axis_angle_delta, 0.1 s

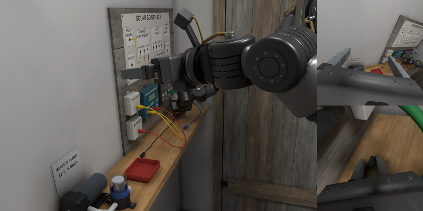R 674 -446 15, 41 -62 -67, -84 -54 0, 35. L 447 431 446, 90 -41 -15, -41 -91 -1, 110. Base. Camera 210 959 553, 36 -88 -31, -93 -36 -6

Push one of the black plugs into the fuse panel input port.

right position: 0.1 -0.1 -0.2; rotation: 0.71 0.61 0.35 0.1; gripper: 3.5
left position: 0.2 -0.1 0.0; rotation: 0.55 0.83 -0.09 0.1
base: 0.0 0.0 0.0
